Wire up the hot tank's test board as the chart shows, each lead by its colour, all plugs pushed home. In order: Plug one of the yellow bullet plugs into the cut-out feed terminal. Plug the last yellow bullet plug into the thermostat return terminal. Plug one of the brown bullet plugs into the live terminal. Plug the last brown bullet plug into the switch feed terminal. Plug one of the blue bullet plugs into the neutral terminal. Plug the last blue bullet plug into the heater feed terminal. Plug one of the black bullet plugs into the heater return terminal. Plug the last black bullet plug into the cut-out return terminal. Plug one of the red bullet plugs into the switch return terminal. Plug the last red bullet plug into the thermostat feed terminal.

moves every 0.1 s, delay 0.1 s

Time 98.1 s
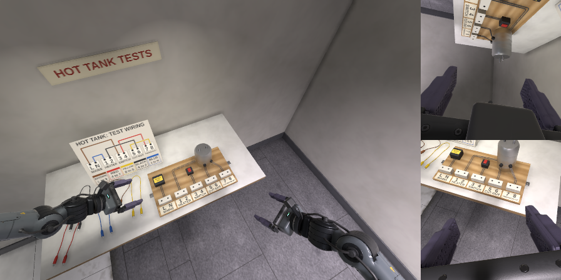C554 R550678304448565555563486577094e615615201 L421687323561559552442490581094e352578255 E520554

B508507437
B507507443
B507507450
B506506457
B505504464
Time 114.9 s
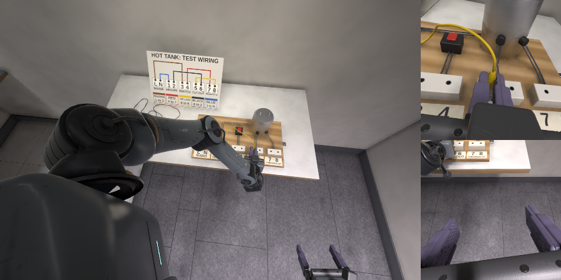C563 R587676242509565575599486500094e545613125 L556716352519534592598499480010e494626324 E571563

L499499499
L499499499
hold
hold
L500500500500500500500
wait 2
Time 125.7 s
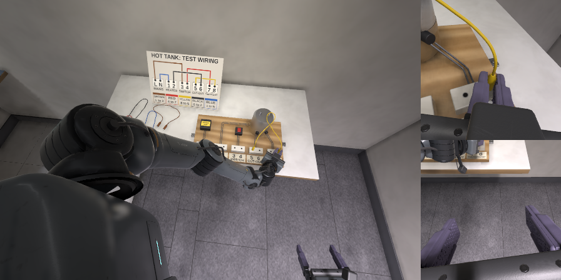C563 R587676242509565575599486500094e545613125 L589716349554541573581499441011e494634306 E571563

L496509498
L498504499
L499501500e497497515
L499500500e498497511
hold
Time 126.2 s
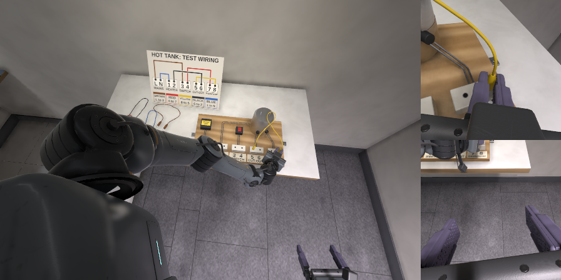C563 R587676242509565575599486500094e545613125 L589716349553544572581499441011e494633310 E571563

hold
L499500499
L499500499500500501510
L499500499500500501507
hold
hold
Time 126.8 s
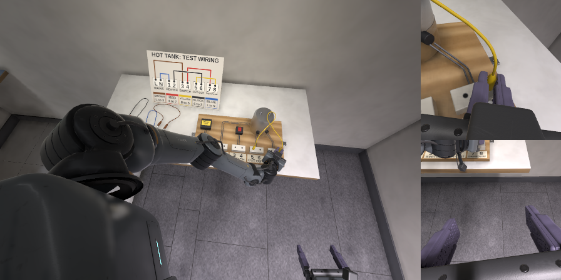C563 R587676242509565575599486500094e545613125 L589716349553545572580500440012e494633311 E571563

L499498499
L494490495
L487481490500500501500
L479472490500500507500e474498533
L476465494499500513500
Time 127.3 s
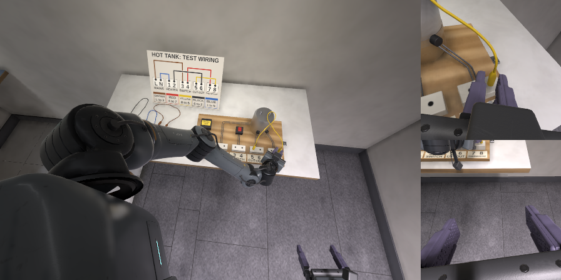C563 R586676242509565575599486500094e545613125 L586711346553546571580501440018e489633318 E571563

L468462501498500518500
L459462509498500523522
L449472516497500525500
L443482520496500525500
L439489523495501525500
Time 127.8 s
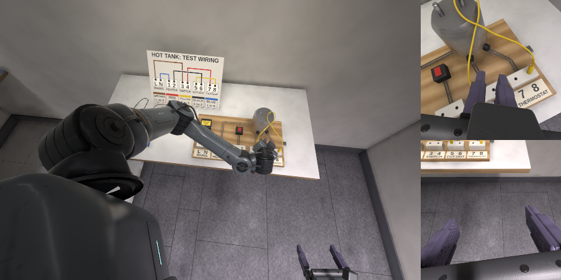C563 R587676242509565575599486500094e545613125 L562692349530567568574530439023e471627339 E571563

L439493525495501524500
L439496525494501521500
L440497525493500518500
L440499524492500516500
L442500524491500514500
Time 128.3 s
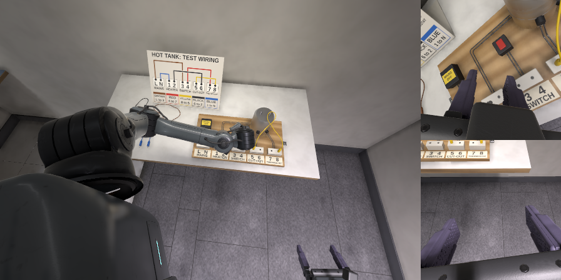C563 R586676242509565575599486500094e545613125 L529688362501581559556548432040e442631338 E571563

L442501523491499511500
L441501523490498509500
L441503522489497506500
L442505520489495504500
L442507519489493503500
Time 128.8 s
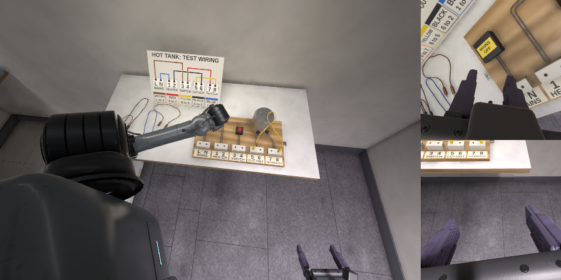C563 R586676242509565575599486500094e545613125 L495689375485590540550542424040e423639316 E571563

L442508519488491501500
L443512518487489500500
L444516516486487500500
L446519516485485499500
L448522515485483498500
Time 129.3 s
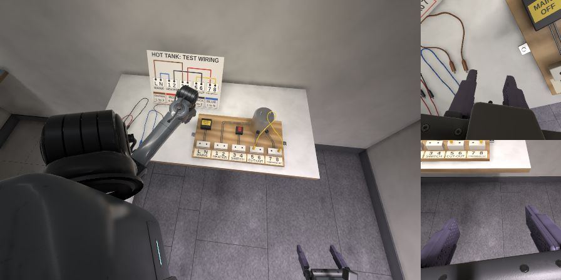C563 R587676241509565575599486500094e545613125 L462695385479597512564523427040e431646298 E571563

L453527514485482498500
L457531514486482499500
L466530513488484499500
L474528511490487499500
L482525508493490500500
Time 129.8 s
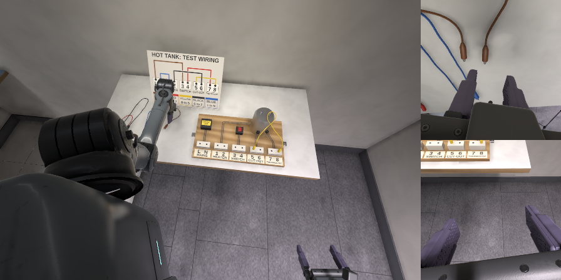C563 R586676242509565575599486500094e545613125 L438711392483596480585504447040e440645312 E571563

L487521505495493500500
L493513503497496500500
L498504502
hold
hold
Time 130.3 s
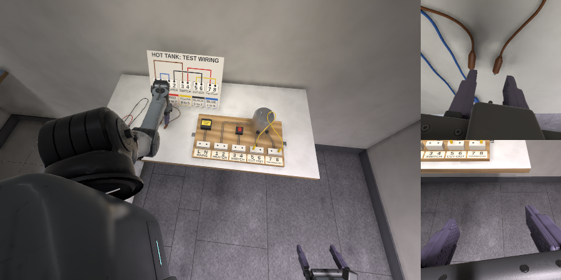C563 R586676242509565575599486500094e545613125 L432718394486595471589500455040e442640323 E571563

hold
L503504498497500502483
L504508497493500503500
L505511497491501504500
L504513497492501504500
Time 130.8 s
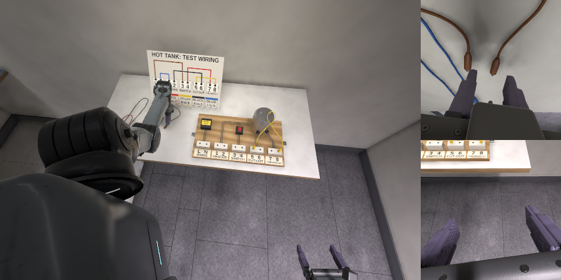C563 R587676242509565575599486500094e545613125 L434721393482592465589500455036e443638327 E571563

L502514498
L501512499499500501500
L500510500
L500507500
L500503501
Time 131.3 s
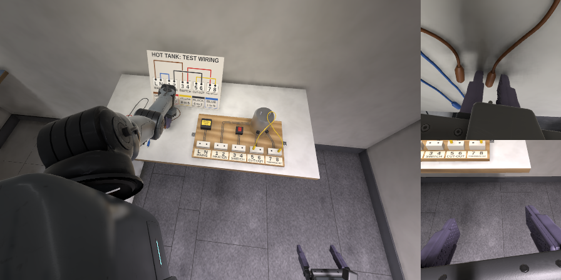C563 R586676242509565575599486500094e545613125 L434727392479589459589500454023e446632336 E571563

L500501500
L500501500
L500501500500500500477
hold
hold
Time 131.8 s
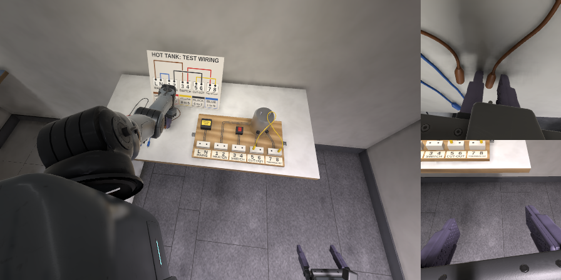C563 R586676242509565575599486500094e545613125 L434728392479589459589500454023e446631337 E571563

hold
hold
hold
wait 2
L500489499502500501500
L499477498504501502500
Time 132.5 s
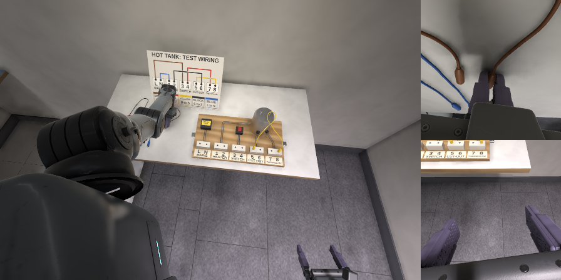C563 R587676242509565575599486500094e545613125 L434727392479589460589500454010e446631337 E571563

L499473494508503504500
L501473494513504506500
L502474491516506507500
L503474487519507508500
L505474484522508507500
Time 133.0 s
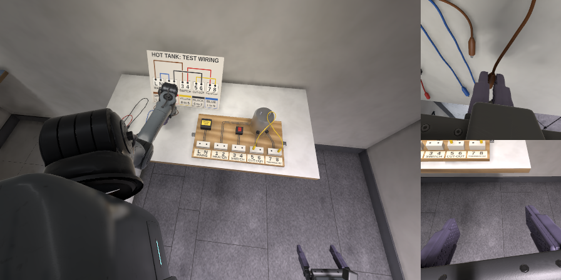C563 R587676242509565575599486500094e545613125 L435712389467593484584521450010e436643314 E571563

L509476482523508504500
L512478481524509501500
L518480483524509498500
L524483484523508493500e462482479
L531487486521507488500
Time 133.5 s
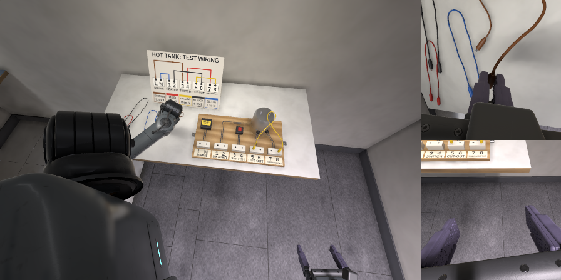C563 R586676242509565575599486500094e545613125 L442700380466589531575546453010e410639293 E571563

L534490485519506485500
L536493483518504483500e492494468
L536495481517502481500e498495463
L536497480516501479500e502496460
L536498479515500478500
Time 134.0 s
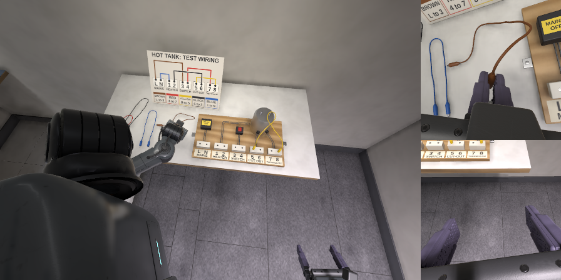C563 R586676242509565575599486500094e545613125 L461695370496578563586535462010e403635277 E571563

L535499479515500479500
L535502481514499479500
L535508486514498479500
L533513492513498481500
L523519497509499487500
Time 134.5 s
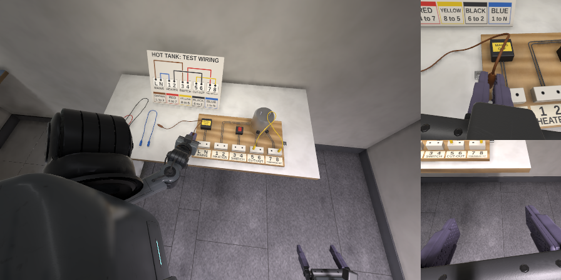C563 R586676242509565575599486500094e545613125 L480698360521554582595507470010e408634260 E571563

L511523500505500493500
L504522500502500497500
L502517500
L501510500
hold
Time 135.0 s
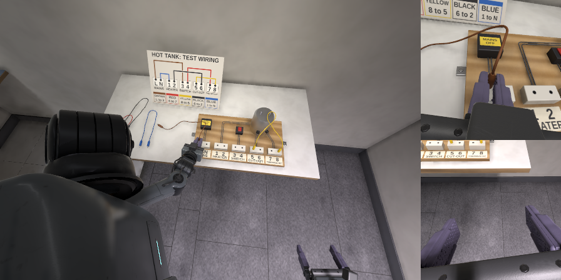C563 R587676242509565575599486500094e545613125 L486708360526546585596500471010e416639261 E571563

hold
hold
hold
L499505501
L499510501
L499509500
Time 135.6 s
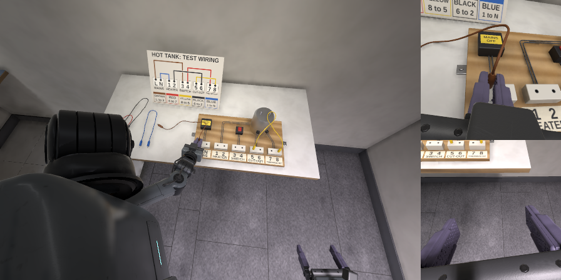C563 R586676242509565575599486500094e545613125 L485710360525546585596500471010e416639262 E571563

L500506500
L500506500
L500506500
L500506499
L499508499
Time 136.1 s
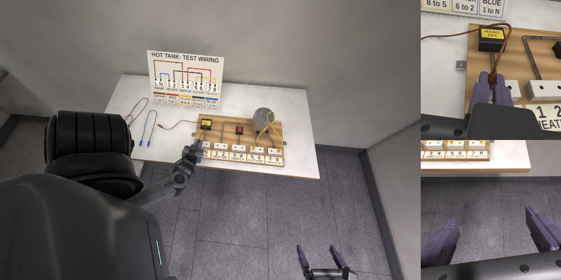C563 R586676242509565575599486500094e545613125 L485714360526546585596500471010e418640263 E571563

L498510498
L498511496
L497512495
L497512494
hold
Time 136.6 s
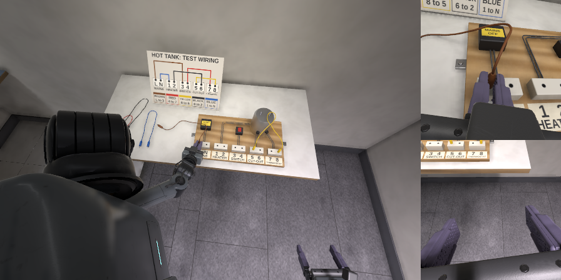C563 R587676242509565575599486500094e545613125 L485715360526543586596500471010e419641263 E571563

hold
L498509496
L498506497
L499503499
L500500500
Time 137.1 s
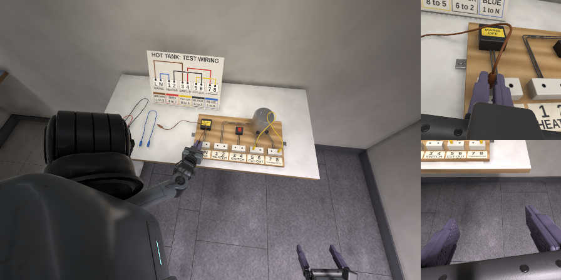C563 R586676242509565575599486500094e545613125 L485715360526544586596500471010e419640263 E571563

L500500501
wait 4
L500500500500500500510
L500500500500500500508
hold
hold
hold
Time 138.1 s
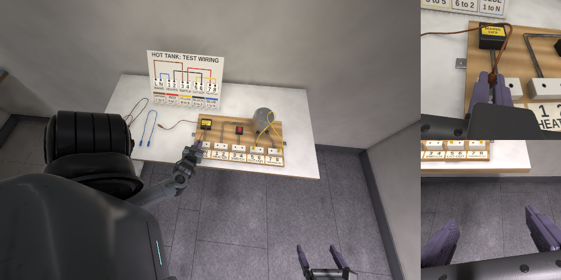C563 R587676242509565575599486500094e545613125 L485715360526546585596500471010e419640263 E571563

hold
L498495496
L495485488
L492474484499503504500
L491463486498509511500
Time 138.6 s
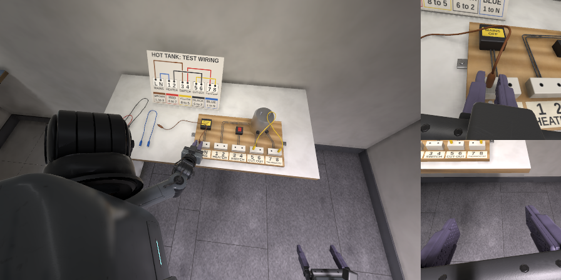C563 R587676242509565575599486500094e545613125 L484712358526546585596500471018e416639261 E571563

L488459494498514517500
L484461504497515520500e459477515
L480468516497514521522
L475477530498513522500
R500500500 L471486542498512523500
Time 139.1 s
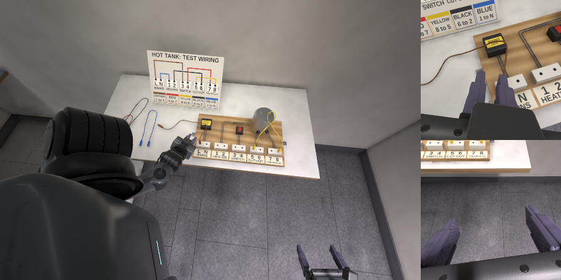C563 R586676242509565575599486500094e545613125 L476692357528559576582526450018e397627264 E571563

L469492551498511524500
L467495552499509524500
L466497548499508524500
L466501539497509525500
L465503530495509525500
